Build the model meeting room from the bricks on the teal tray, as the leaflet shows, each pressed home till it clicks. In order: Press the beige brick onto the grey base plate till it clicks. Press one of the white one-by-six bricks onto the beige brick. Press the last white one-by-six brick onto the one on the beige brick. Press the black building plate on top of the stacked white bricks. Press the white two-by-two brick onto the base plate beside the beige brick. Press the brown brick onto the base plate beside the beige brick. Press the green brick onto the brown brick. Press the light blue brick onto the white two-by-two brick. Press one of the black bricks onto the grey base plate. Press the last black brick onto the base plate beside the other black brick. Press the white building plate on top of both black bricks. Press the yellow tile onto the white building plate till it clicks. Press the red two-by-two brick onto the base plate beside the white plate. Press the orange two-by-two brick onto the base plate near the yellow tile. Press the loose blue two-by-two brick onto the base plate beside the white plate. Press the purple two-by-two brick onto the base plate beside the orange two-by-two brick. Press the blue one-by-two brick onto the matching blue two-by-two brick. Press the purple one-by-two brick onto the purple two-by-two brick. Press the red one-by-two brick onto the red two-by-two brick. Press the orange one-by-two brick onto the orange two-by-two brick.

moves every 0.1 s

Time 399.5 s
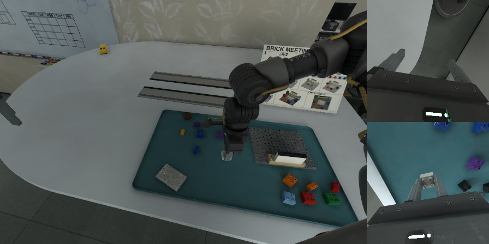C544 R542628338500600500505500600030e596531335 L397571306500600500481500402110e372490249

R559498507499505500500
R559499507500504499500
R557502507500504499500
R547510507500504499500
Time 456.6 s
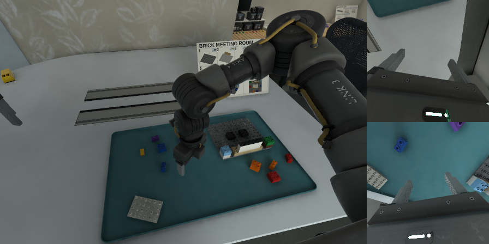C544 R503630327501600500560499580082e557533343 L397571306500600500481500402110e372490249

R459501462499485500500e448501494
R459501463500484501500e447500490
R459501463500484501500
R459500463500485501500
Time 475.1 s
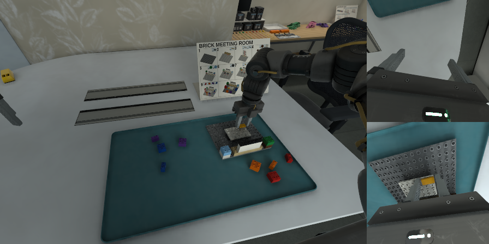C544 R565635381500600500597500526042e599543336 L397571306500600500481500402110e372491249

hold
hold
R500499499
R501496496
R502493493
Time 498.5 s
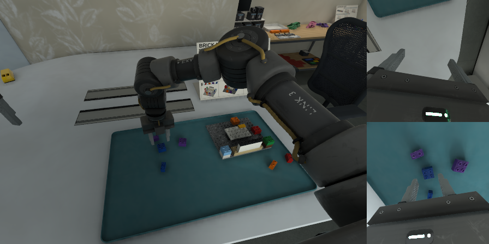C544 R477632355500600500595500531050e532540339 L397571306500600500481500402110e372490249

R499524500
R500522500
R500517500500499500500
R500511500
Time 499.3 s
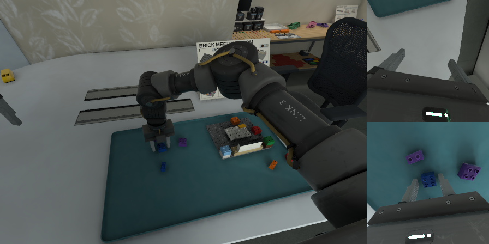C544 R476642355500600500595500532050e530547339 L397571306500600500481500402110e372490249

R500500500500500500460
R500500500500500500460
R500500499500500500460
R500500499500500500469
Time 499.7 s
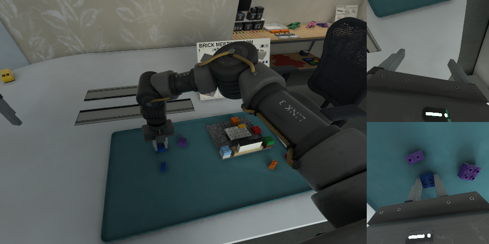C544 R476642355500600500595500532030e530547339 L397571306500600500481500402110e372490249

hold
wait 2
R501490500
R503480501
R514475503500501500500
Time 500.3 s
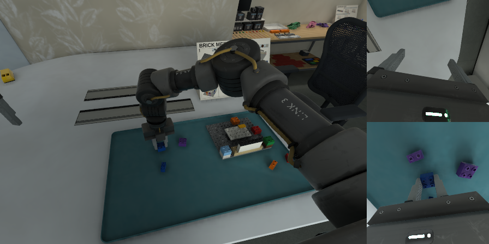C544 R477638355500600500595500532030e531545339 L397571306500600500481500402110e372490249

R527477504
R541484508500502500500
R551491510
R556497511499502500500
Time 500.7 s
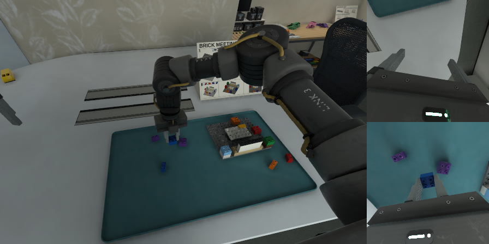C544 R491631358500600501595500530030e546539343 L397571306500600500481500402110e372490249

R557498511e551493504
R556499510
R554498510500502500500
R554499510
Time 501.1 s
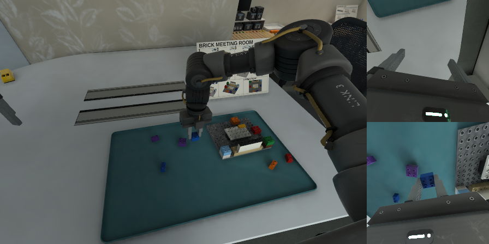C544 R513631362499600500596501529030e567537343 L397571306500600500481500402110e372490249

R554501510500502499500
R550507509
R541513508500501500500
R526518505500501500500
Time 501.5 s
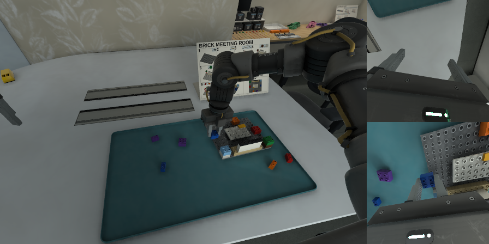C544 R533633366500600500596500527030e582539341 L397571306500600500481500402110e372490249

R511519502
R501514500
R499510500e498502501
Re497500501
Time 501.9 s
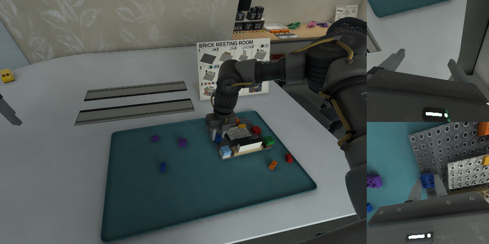C544 R536639367500600500597500526030e584542341 L397571306500600500481500402110e372490249

hold
hold
hold
hold
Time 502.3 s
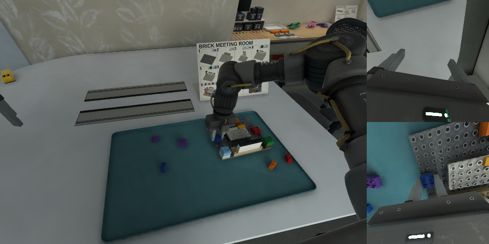C544 R536640367500600500596500526030e584543342 L397572306500600500481500402110e372491249

hold
R500504499
R500508499
R500510499
R500511499
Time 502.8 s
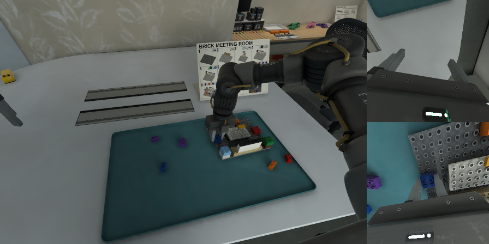C544 R536641367500600501596500526030e584543342 L397572306500600500481500402110e372491250

R500510499
hold
R500506499
R501503499
R501502499
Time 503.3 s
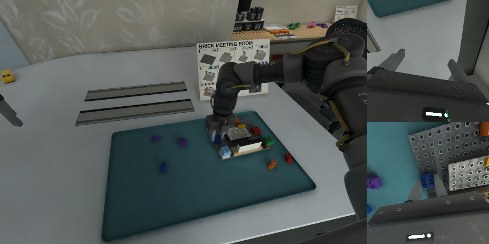C544 R536641367500600501596500526030e584543342 L397572306500600500481500402110e372491249

hold
hold
R500502499499500500512
hold
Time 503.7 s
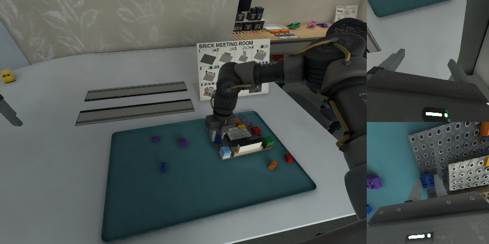C544 R536641367500600500596500526031e584543342 L397572306500600500481500402110e372491249

hold
hold
R500498500
R500489500
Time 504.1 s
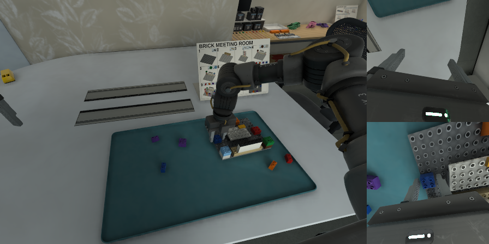C544 R536641367500600500596500526042e584544342 L397572306500600500481500402110e372491249

R499478500500501500508
R490473499500504500500
R477475498500508500500
R461484496500512500500
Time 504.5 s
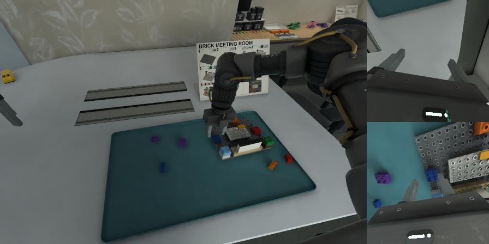C544 R532632367500600500598500521050e581538342 L397572306500600500481500402110e371491249

R449494495500514500500
R443501494500515500500e449502506
R443502495500514500500
R453502495500512500500
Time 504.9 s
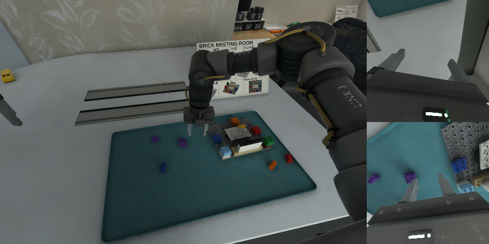C544 R511631364500600500600500501050e564538344 L397572306500600500481500402110e372491249

R465501496500509500500
R479501497500506500500
R488501499
R495501500501502500500
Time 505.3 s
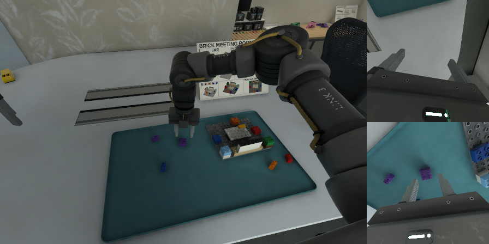C544 R500631363500600500600500492050e553540344 L397572306500600500481500402110e372491249

R498500500
R500499500500500500500
hold
hold
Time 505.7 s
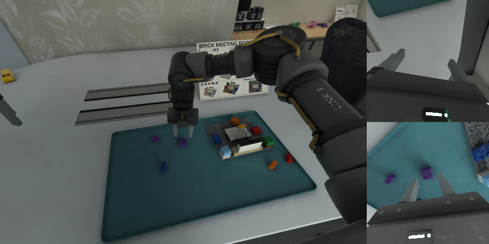C544 R500631363500600500600500491050e553540344 L397572306500600500481500402110e372491249

hold
R499509499
R498518499
R498524498500499500500
R498523499
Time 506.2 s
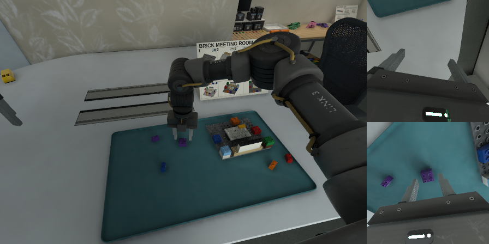C544 R499637363500600500600500492050e552544344 L397572306500600500481500402110e372491249

R499518499
R500512500
hold
hold
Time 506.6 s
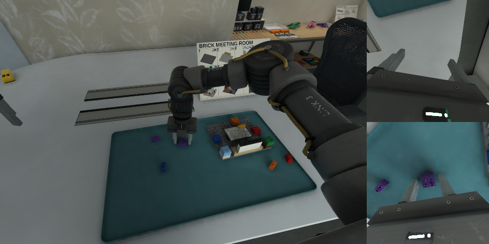C544 R499642363500600500600500492050e551548344 L397572306500600500481500402110e372491249

hold
R500500500500500500460
R500500500500500500460
R501500500500500500460
hold
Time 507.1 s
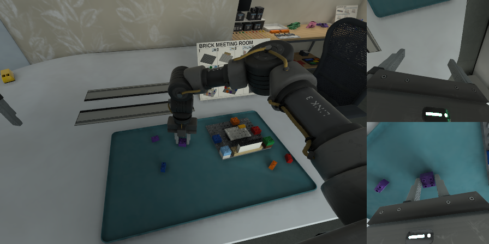C544 R499642363500600500600500492031e551548344 L397572306500600500481500402110e372491249

R500500500500500500465
hold
R500500499
hold
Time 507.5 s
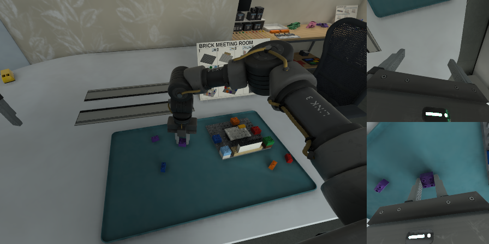C544 R499642363500600500600500492030e551548344 L397572306500600500481500402110e372491249

hold
hold
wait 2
R500489500
R503479502500499500500
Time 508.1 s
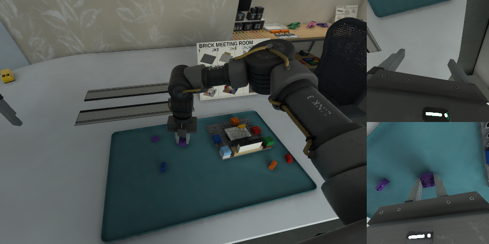C544 R499640363500600500600500492030e551547344 L397572306500600500481500402110e372491249

R514474508500496500500
R528478515500493500500
R541485523500492500500
R549492528500491500500
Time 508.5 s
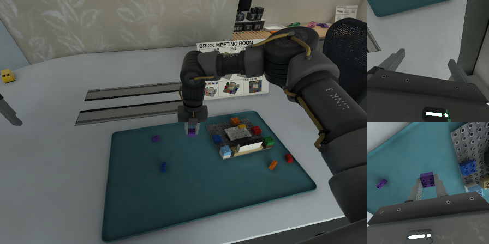C544 R511632370500600500600500501030e560541344 L397572306500600500481500402110e372491249

R553497530500491500500e533492498
R552498530500490500500
R552498530500490500500
R550499529500490500500
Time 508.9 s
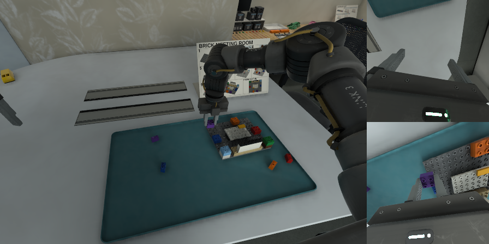C544 R532631382500600500599500515030e572538343 L397572306500600500481500402110e372491249

R548505527500491500500
R542512523501492500500
R528518516501494500500
R513519508501496499500
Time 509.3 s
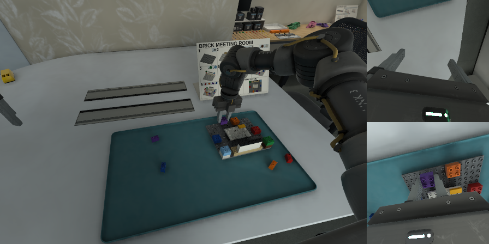C544 R546636390499600500597501525030e578541343 L397571306500600500481500402110e371491249

R503516502500498499500
R499510500
R499505499
hold
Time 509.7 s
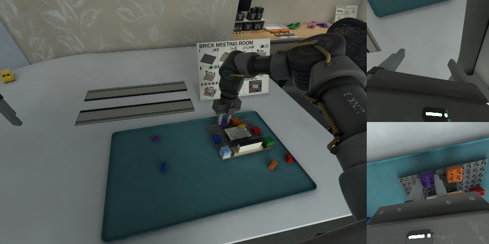C544 R546640390500600500596500526030e577544343 L397572306500600500481500402110e372491249

hold
hold
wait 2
R501504500
R501508500
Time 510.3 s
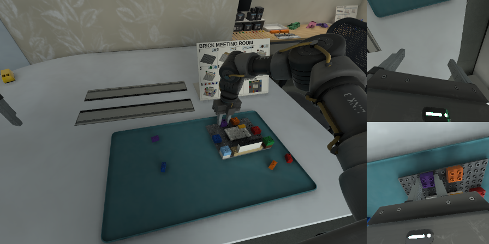C544 R546640390500600500596500526030e577544343 L397572306500600500481500402110e372491249

R501510500
R501512500
hold
hold
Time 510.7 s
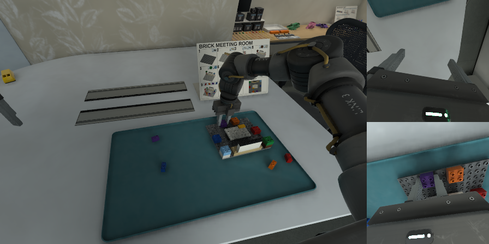C544 R546641391500600500596500526030e577545344 L397572306500600500481500402110e372491250

R501507500
R501503500
hold
R501502500
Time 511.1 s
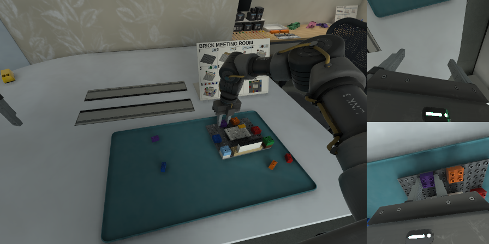C544 R546641390500600500596500526030e577545343 L397572306500600500481500402110e372491249

hold
hold
R501502500500500500512
hold
hold
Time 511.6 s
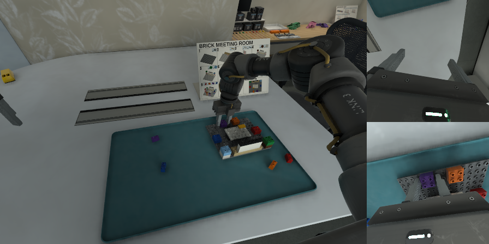C544 R546641390500600500596500526042e577545343 L397572306500600500481500402110e372491249

hold
R499493500
R499482500
R495474496500501500492
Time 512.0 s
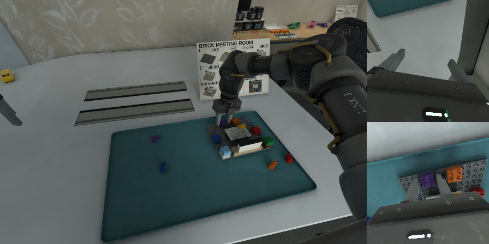C544 R546638390500600500596500526042e577543343 L397572306500600500481500402110e372491249

R488473488500503500500
R476479478500505500500
R465487468500507500500
R458496462499507500500
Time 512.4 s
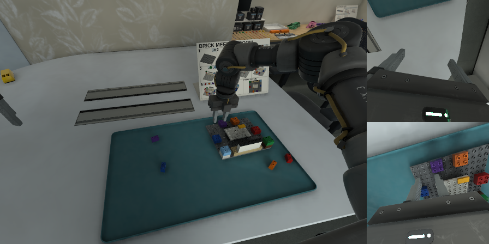C544 R538630382500600501598500520034e578538342 L397571306500600500481500402110e372491249

R455500460499507500500
R455501460499507500500
R456501460500507500500
R456501461500507500500e473498502
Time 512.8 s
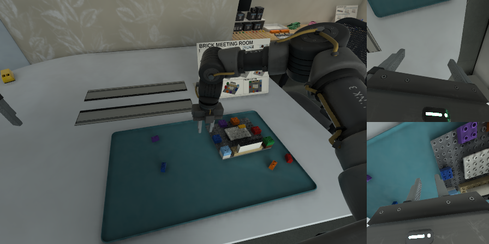C544 R520630367500600500599500510034e572539343 L397572306500600500481500402110e372491249

R455502459500508500500e467493501
R455501460499508500500e463493500
R455501459499507500500e461497499
R455502459499507500500
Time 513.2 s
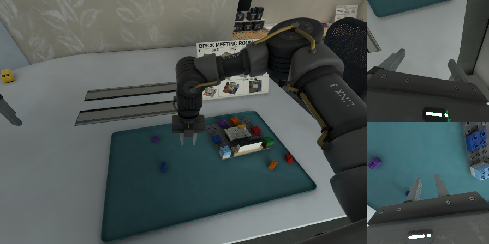C544 R502630351500600500600500500034e557536343 L397571306500600500481500402110e372491249

R456502460500507500500
R461501465500507501500
R469501472500505501500
R479501480500504500500
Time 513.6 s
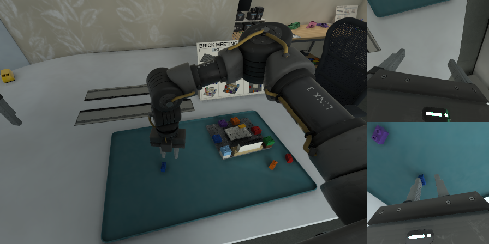C544 R486631336500600500600500491034e542538342 L397571306500600500481500402110e372490249

R487500488e485495496
R494500494e492493497
R498500498e496494498
Re500499500
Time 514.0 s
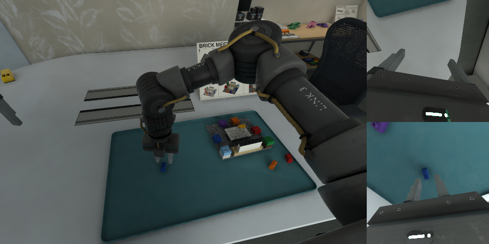C544 R483631333500600500599500489034e537537340 L397571306500600500481500402110e372490249

hold
hold
R497508500500498500500
R495517500500496500500
